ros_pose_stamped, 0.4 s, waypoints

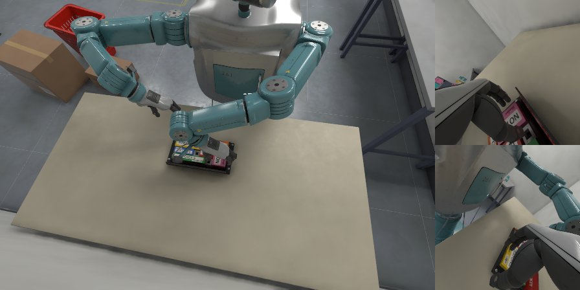R 373 -232 112, 0 0 -100, -1 100 0, 65, tips 15 6 125, 21 86 125, 4 87 125. L 493 -19 51, -1 1 -100, 0 -100 -1, 57, tips 15 -11 124, 21 -83 126, 4 -83 125. Base. Camera 745 48 745, -41 -11 -91, -18 98 -4
right_pose: {position: {x: 0.3729, y: -0.2322, z: 0.1118}, orientation: {x: -0.006, y: 1.000, z: 0.001, w: 0.002}}
right_gripper: {position: 0.0653}
right_thumb: {thumb_x: 0.0147, thumb_y: 0.0064, thumb_z: 0.1245}
right_index: {index_x: 0.0214, index_y: 0.0862, index_z: 0.1255}
right_middle: {middle_x: 0.0036, middle_y: 0.0871, middle_z: 0.1253}
left_pose: {position: {x: 0.4929, y: -0.0185, z: 0.0507}, orientation: {x: -1.000, y: 0.001, z: 0.007, w: 0.004}}
left_gripper: {position: 0.0567}
left_thumb: {thumb_x: 0.0155, thumb_y: -0.0113, thumb_z: 0.1244}
left_index: {index_x: 0.0209, index_y: -0.0828, index_z: 0.1256}
left_middle: {middle_x: 0.0038, middle_y: -0.0833, middle_z: 0.1254}
base: {forward: 0.0000, left: 0.0000, turn_left: 0.000}

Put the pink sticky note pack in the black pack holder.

right_pose: {position: {x: 0.3731, y: -0.2319, z: 0.1125}, orientation: {x: -0.008, y: 1.000, z: 0.002, w: 0.006}}
right_gripper: {position: 0.0656}
right_thumb: {thumb_x: 0.0148, thumb_y: 0.0058, thumb_z: 0.1245}
right_index: {index_x: 0.0214, index_y: 0.0865, index_z: 0.1255}
right_middle: {middle_x: 0.0036, middle_y: 0.0873, middle_z: 0.1253}
left_pose: {position: {x: 0.4933, y: -0.0067, z: 0.1160}, orientation: {x: -1.000, y: 0.001, z: 0.007, w: 0.005}}
left_gripper: {position: 0.0655}
left_thumb: {thumb_x: 0.0156, thumb_y: -0.0074, thumb_z: 0.1243}
left_index: {index_x: 0.0209, index_y: -0.0874, index_z: 0.1256}
left_middle: {middle_x: 0.0038, middle_y: -0.0866, middle_z: 0.1254}
base: {forward: 0.0001, left: 0.0000, turn_left: 0.000}
